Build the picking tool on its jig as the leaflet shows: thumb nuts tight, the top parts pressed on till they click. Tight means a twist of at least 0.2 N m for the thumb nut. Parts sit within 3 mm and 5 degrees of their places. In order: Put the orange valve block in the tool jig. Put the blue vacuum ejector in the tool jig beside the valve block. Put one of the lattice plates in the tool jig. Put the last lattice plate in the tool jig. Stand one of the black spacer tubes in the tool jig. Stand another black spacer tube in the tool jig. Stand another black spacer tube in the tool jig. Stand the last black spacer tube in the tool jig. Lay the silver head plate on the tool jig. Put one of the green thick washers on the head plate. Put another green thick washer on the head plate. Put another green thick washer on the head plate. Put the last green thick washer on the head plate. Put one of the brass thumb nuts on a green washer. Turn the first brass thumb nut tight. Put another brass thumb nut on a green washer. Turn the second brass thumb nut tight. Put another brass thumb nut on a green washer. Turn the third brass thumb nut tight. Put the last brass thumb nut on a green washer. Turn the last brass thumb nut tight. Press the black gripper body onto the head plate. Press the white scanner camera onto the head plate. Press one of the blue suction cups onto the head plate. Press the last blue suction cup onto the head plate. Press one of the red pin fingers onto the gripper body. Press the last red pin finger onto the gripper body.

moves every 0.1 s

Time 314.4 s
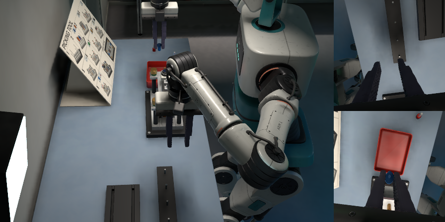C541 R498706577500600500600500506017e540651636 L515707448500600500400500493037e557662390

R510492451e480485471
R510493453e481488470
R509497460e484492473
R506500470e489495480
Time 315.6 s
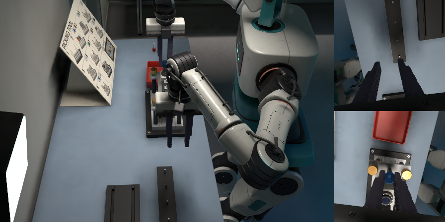C541 R504708550500600500600500506020e529648620 L515707448500600500400500493037e557662390

R500510500
R500510500
R500511500
R500514500
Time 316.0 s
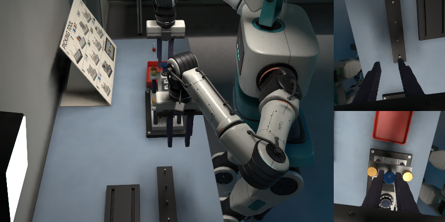C541 R504710550499600500600501506024e529649621 L515706448500600500400500493037e557662390

R500514500
hold
hold
R500506500
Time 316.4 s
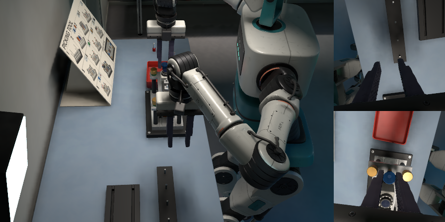C541 R504710550499600500600501506025e529649621 L515707448500600500400500493037e557662390

R500500500
R500498500
hold
hold
hold
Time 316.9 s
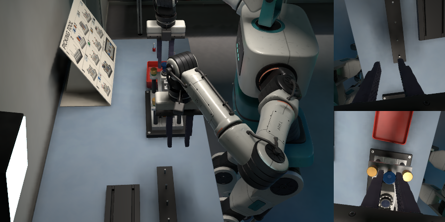C541 R504710550499600500600501506025e529649621 L515707448500600500400500493037e557662390

R500500500500500500500
hold
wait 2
R500500500500500500513
hold
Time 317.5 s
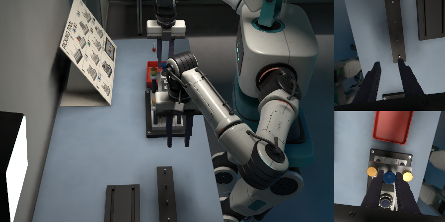C541 R504710550498600500600502506025e529649621 L515707448500600500400500493037e557662390

hold
hold
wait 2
R500499500
R501487504500500499500
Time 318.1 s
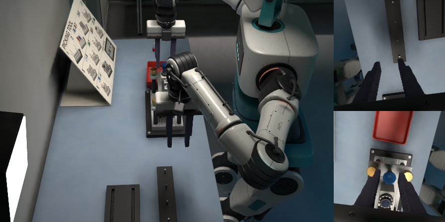C541 R504710550499600500600501506038e529649621 L515707448500600500400500493037e557662390

R501473509500500498500
R503479524
R506496541
R508509549e527512539
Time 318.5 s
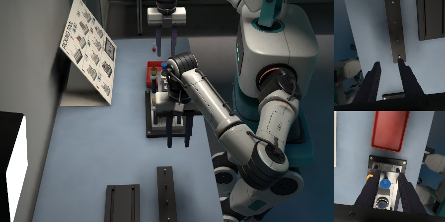C541 R505702560500600500600500506038e535648629 L515707448500600500400500493037e557662390

R509516549e530513537
R508518547
R507520547
R508521547
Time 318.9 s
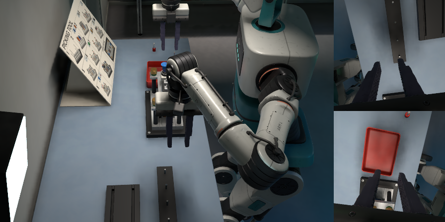C541 R509710582500600499600500506038e549656645 L515707448500600500400500493037e557662390

R508522546
R507523545
R507524545
R507525544
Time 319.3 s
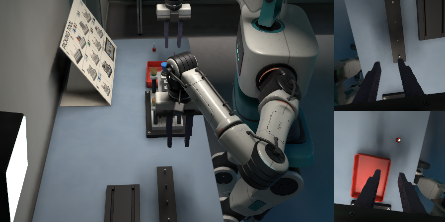C541 R512720602500600499600500506038e565664655 L515707448500600500400500493037e557662390

R507525543
R506524536
R504521527
R502513515
